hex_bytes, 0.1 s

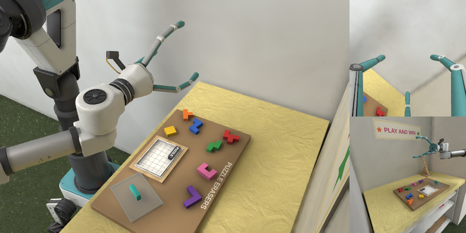R -14 419 735, 57 2 82, 79 -31 -53, 147, tips 0 -80 200, 70 40 200, -70 40 200. Camera 800, -3 66 75, 100 4 0

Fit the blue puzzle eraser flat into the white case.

7848538C774C79885244280082B8017D17E98008227EA800
